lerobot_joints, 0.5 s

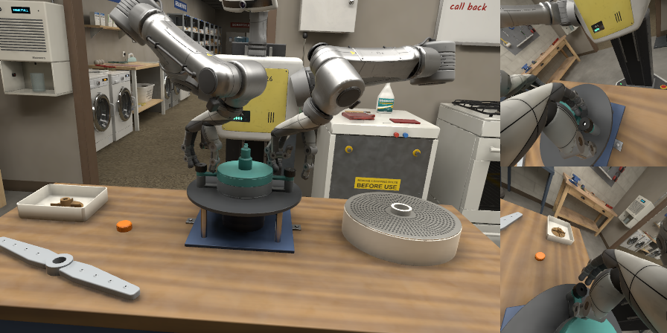R joints 113 34 -113 79 -56 103 -2, 551 -97 974, -1 0 -100, -59 -81 0, 43, tips 14 21 134, 26 80 136, 7 80 136, -11 43 71. L joints 91 58 -76 103 136 -73 -68, 552 113 974, 0 0 -100, 59 81 0, 62, tips 12 -11 134, 26 -91 135, 7 -88 135, -11 -43 71. Torso joints 632. Base. Camera 1382 56 1245, -95 -5 -31, -6 100 4
{"right_j1.pos": 112.8, "right_j2.pos": 33.9, "right_j3.pos": -113.0, "right_j4.pos": 79.1, "right_j5.pos": -55.5, "right_j6.pos": 102.5, "right_j7.pos": -1.7, "right_grip.pos": 42, "right_thumb_x.pos": 13.7, "right_thumb_y.pos": 20.7, "right_thumb_z.pos": 133.8, "right_index_x.pos": 25.6, "right_index_y.pos": 80.4, "right_index_z.pos": 135.7, "right_middle_x.pos": 6.6, "right_middle_y.pos": 80.1, "right_middle_z.pos": 135.7, "right_ring_x.pos": -11.0, "right_ring_y.pos": 43.4, "right_ring_z.pos": 70.8, "left_j1.pos": 90.9, "left_j2.pos": 58.0, "left_j3.pos": -76.3, "left_j4.pos": 103.0, "left_j5.pos": 135.8, "left_j6.pos": -72.6, "left_j7.pos": -68.4, "left_grip.pos": 60, "left_thumb_x.pos": 12.1, "left_thumb_y.pos": -11.0, "left_thumb_z.pos": 134.0, "left_index_x.pos": 25.6, "left_index_y.pos": -91.3, "left_index_z.pos": 135.4, "left_middle_x.pos": 6.9, "left_middle_y.pos": -87.6, "left_middle_z.pos": 135.1, "left_ring_x.pos": -10.8, "left_ring_y.pos": -43.3, "left_ring_z.pos": 71.0, "t1.pos": 631.8, "forward.pos": 0.0, "left.pos": 0.0, "turn_left.pos": 0.0}

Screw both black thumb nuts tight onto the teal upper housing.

{"right_j1.pos": 113.6, "right_j2.pos": 34.5, "right_j3.pos": -112.6, "right_j4.pos": 79.1, "right_j5.pos": -55.2, "right_j6.pos": 103.5, "right_j7.pos": -2.0, "right_grip.pos": 41, "right_thumb_x.pos": 13.7, "right_thumb_y.pos": 21.8, "right_thumb_z.pos": 134.6, "right_index_x.pos": 25.2, "right_index_y.pos": 81.0, "right_index_z.pos": 135.5, "right_middle_x.pos": 6.5, "right_middle_y.pos": 80.4, "right_middle_z.pos": 135.7, "right_ring_x.pos": -11.0, "right_ring_y.pos": 43.3, "right_ring_z.pos": 70.9, "left_j1.pos": 91.7, "left_j2.pos": 58.3, "left_j3.pos": -75.6, "left_j4.pos": 103.0, "left_j5.pos": 136.3, "left_j6.pos": -73.4, "left_j7.pos": -67.7, "left_grip.pos": 64, "left_thumb_x.pos": 12.5, "left_thumb_y.pos": -11.0, "left_thumb_z.pos": 134.1, "left_index_x.pos": 25.9, "left_index_y.pos": -91.4, "left_index_z.pos": 135.4, "left_middle_x.pos": 5.9, "left_middle_y.pos": -96.3, "left_middle_z.pos": 135.5, "left_ring_x.pos": -10.8, "left_ring_y.pos": -43.7, "left_ring_z.pos": 70.3, "t1.pos": 631.8, "forward.pos": 0.0, "left.pos": 0.0, "turn_left.pos": 0.0}
